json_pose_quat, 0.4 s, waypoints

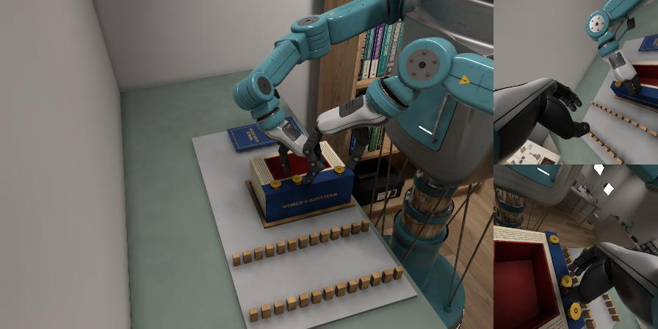R 480 54 143, 0 0 -100, -63 77 0, 35, tips 15 22 124, 24 72 126, 6 72 125. L 483 228 311, 0 0 -100, -90 43 0, 35, tips 16 -22 124, 24 -72 126, 7 -72 125. Base. Camera 756 698 748, -18 -75 -64, -96 28 -5
{"right": {"position": [0.480, 0.054, 0.143], "rotation": [0.001, 0.337, -0.942, 0.002], "gripper": 0.035, "thumb": [0.015, 0.022, 0.124], "index": [0.024, 0.072, 0.126], "middle": [0.006, 0.072, 0.125]}, "left": {"position": [0.483, 0.228, 0.311], "rotation": [0.000, 0.534, -0.845, 0.002], "gripper": 0.035, "thumb": [0.016, -0.022, 0.124], "index": [0.024, -0.072, 0.126], "middle": [0.007, -0.072, 0.125]}, "base": [0.000, 0.000, 0.000]}

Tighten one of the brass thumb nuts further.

{"right": {"position": [0.480, 0.054, 0.137], "rotation": [0.000, 0.335, -0.942, 0.002], "thumb": [0.014, 0.022, 0.124]}, "left": {"position": [0.484, 0.228, 0.311], "rotation": [0.003, 0.532, -0.847, 0.000], "thumb": [0.015, -0.021, 0.124]}, "base": [0.000, 0.000, 0.001]}
